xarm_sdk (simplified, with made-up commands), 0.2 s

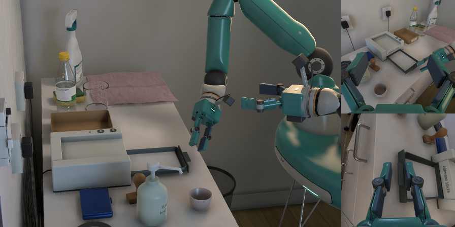R 443 -163 55, 53 69 -49, 76 -12 64, 22. L 428 63 297, 60 -79 -15, -80 -61 -2, 96. Camera 1052 1075 804, -35 -83 -43, -93 37 4
right.set_servo_cartesian([443.4, -163.2, 55.3, 127.4, -35.9, 118.1])
right.set_gripper_position(195)
left.set_servo_cartesian([427.9, 62.9, 296.9, -171.3, -81.5, -61.4])
left.set_gripper_position(850)

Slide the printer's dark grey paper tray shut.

right.set_servo_cartesian([443.8, -163.2, 36.1, 127.4, -36.0, 118.1])
right.set_gripper_position(0)
left.set_servo_cartesian([428.1, 62.6, 296.8, -171.2, -81.5, -61.4])
